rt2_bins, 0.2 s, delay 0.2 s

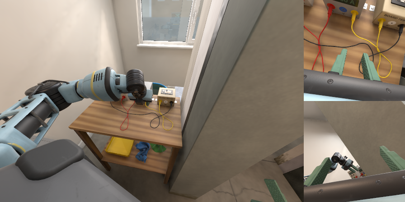R 351 -165 202, 69 55 47, 73 -56 -41, 110. L 565 286 132, 44 13 -89, 30 -95 1, 34. Base. Head 28 39. Camera 196 40 504, 69 36 -63, 47 -88 0

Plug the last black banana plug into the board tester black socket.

0 128 128 128 128 128 128 0 127 128 128 128 128 128 176 128 128 128 128 128
